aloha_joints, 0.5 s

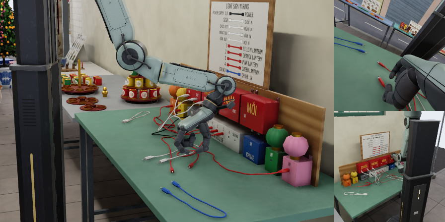R joints 5 14 66 -18 -113 166, 427 -115 38, 3 -15 -99, -98 -18 0, 9, tips 22 37 128, 24 77 131, 8 53 90, -13 49 79. Torso joints 834. Base. Camera 313 -1598 546, 1 97 -23, 100 -1 2
[0.085, 0.236, 1.147, -0.308, -1.974, 2.892, 0.07, 0.022, 0.037, 0.128, 0.024, 0.077, 0.131, 0.008, 0.053, 0.090, -0.013, 0.049, 0.079, 0.834, 0.000, 0.000, 0.000]

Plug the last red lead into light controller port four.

[0.112, 0.140, 1.309, -0.275, -1.896, 2.890, 0.08, 0.022, 0.037, 0.128, 0.024, 0.077, 0.131, 0.008, 0.053, 0.090, -0.013, 0.048, 0.079, 0.834, 0.000, 0.000, 0.000]
